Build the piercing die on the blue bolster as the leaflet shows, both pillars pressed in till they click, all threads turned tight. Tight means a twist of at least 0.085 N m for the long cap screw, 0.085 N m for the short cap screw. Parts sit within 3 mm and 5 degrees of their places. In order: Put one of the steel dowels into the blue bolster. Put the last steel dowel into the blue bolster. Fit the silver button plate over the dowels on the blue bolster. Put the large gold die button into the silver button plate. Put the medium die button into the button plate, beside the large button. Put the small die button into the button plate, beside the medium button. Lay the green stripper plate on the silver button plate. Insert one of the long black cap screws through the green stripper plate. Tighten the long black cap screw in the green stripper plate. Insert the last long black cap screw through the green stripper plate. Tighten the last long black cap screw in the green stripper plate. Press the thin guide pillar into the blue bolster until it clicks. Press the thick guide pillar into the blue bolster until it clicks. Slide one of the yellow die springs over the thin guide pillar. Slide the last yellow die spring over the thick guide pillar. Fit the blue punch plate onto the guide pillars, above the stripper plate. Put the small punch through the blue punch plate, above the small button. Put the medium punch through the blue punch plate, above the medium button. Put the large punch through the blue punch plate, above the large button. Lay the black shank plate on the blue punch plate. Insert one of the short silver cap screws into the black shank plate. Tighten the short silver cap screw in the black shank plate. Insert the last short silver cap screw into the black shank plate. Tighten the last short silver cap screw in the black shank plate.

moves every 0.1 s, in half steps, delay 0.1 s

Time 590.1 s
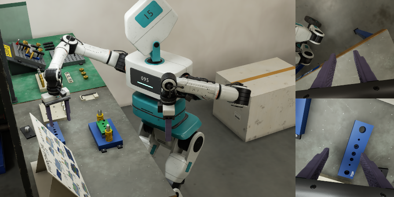C530 R381766648501600501413501451080e389691721 L517744586500600500498500400044e589696590

R484526494
hold
R502500499499500503500
hold
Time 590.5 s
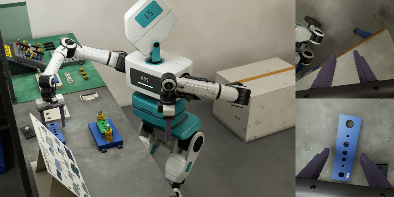C530 R376772646501600500409501460080e388694719 L516744586500600500498500400044e589696590

hold
R497520499
R497540499
R497548499
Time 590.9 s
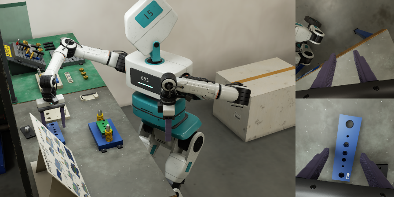C530 R376773646500600500408500460080e388695719 L517744586500600500498500400044e589696590

R500540500
R500524500
R500508500
hold
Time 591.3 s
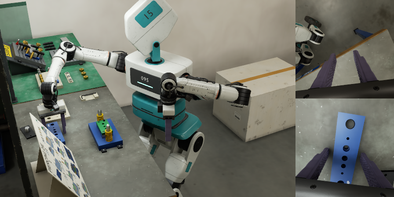C530 R376782646500600500408500460080e387698718 L516744586500600500498500400044e589696590

R500500500500500500460
R500500500500500500460
R500500500500500500460
hold
R500498500500500500460
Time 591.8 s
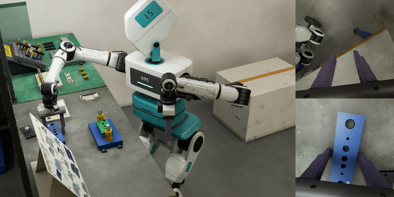C530 R376782646500600500408500460061e387698718 L516744586500600500498500400044e589696590

R500498500500500500460
R500498500500500500490
R500498500500500500490
R500498500500500500490
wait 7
R500496500
hold
hold
R500490500
R500480500e504486502
R500450500e507476507
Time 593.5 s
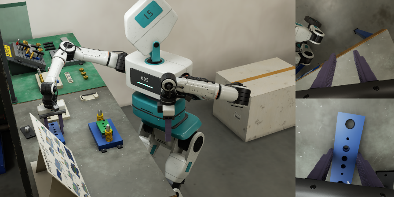C530 R376782646500600500408500460056e387698718 L516744586500600500498500400044e589696590

R502414496498498501500e511466509
R511382495498486501500e514460510
R522382497498472501500e514462507
R537406497498452501500e513470505
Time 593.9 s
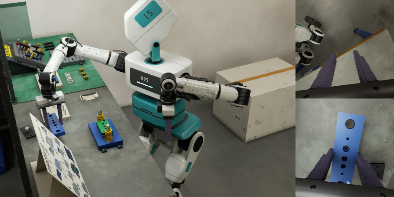C530 R377765646500600500412500453056e389692720 L516744586500600500498500400044e589696590

R549434498500434500500e509478503
R555454496500426500500e507484500
R557464498500424500500e505490497
R557472498500424500500e503494498
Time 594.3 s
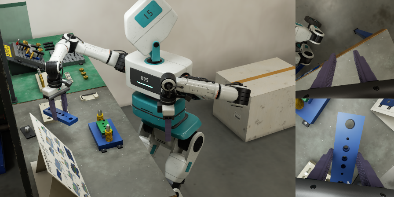C530 R387753645500600500445500416056e391688721 L516744586500600500498500400044e589696590

R554476497500426500500e504494495
R554482497500426500500e503496493
R557484498500426500500e503496491
R557484498500426500500e503496491
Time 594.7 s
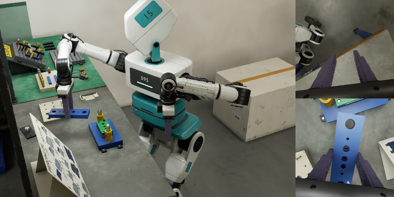C530 R399751645500600500501500400056e391687720 L516744586500600500498500400044e589696590

R557484498500426500500e504496488
R554484497500426500500e504496485
R554484497500426500500e505498482
R555482499500426500500e505498482
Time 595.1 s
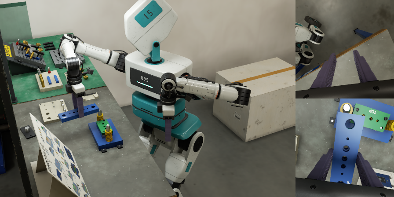C530 R411749644500600500555500417056e392687717 L516744586500600500498500400044e589696590

R557484498500426500500e507496481
R557484498500426500500e507496478
R555484496500426500500e508498476
R554484497500426500500e508498476
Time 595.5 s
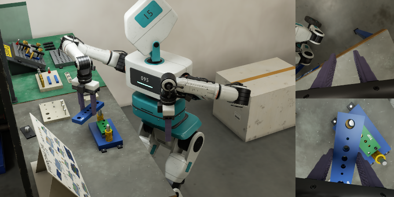C530 R423748644500600500592500460056e393687713 L516744586500600500498500400044e589696589

R555488499500426500500e508500473
R555494499500426500500e508502473
R551502497500430500500e508504473
R538510499500448500500e504508478
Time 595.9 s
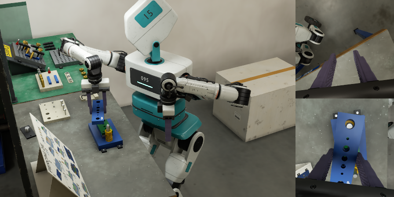C530 R435748643500600500599500516056e394688707 L516744586500600500498500400044e589696590

R524516500500468500500e500510486
R512510499500486500500e498506494
Re500498500
hold
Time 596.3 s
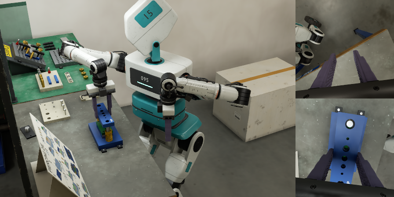C530 R439752643500600500593500537056e395690703 L516744586500600500498500400044e589696590

R501488502
R501490502
R501494502
R501498502
R501500502
R501500502
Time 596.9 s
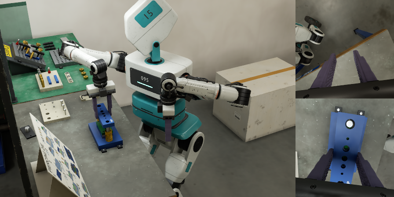C530 R439753643500600500593500537056e395690703 L516744586500600500498500400044e589696590

R501496502
hold
hold
R501506502e498502501
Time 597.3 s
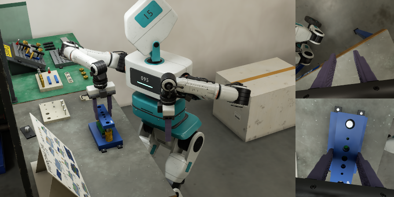C530 R439754643500600500593500537056e394691703 L516744586500600500498500400044e589696590

R501522502e496508501
R501524502e496510501
R501514502e497506499
R501502502e498502501
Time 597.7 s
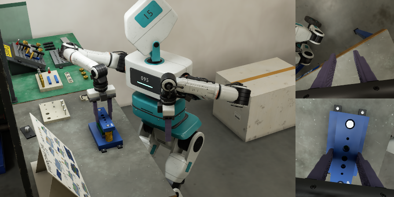C530 R439759643500600500593500537056e394693703 L516744586500600500498500400044e589696590

Re499496503
hold
hold
R501500502500500500510
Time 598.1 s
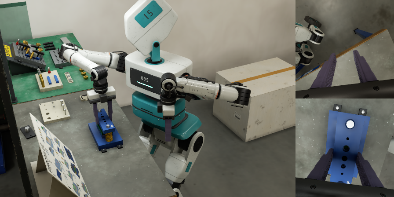C530 R439761643500600499593500537056e393693703 L516744586500600500498500400044e589696590

hold
hold
hold
hold
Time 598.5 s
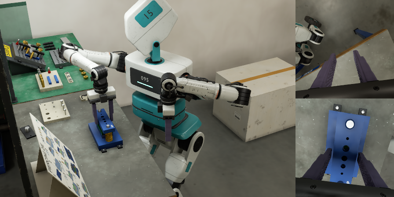C530 R440761643500600499593500537066e393694703 L516744586500600500498500400044e589696590

hold
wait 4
R499502498
hold
hold
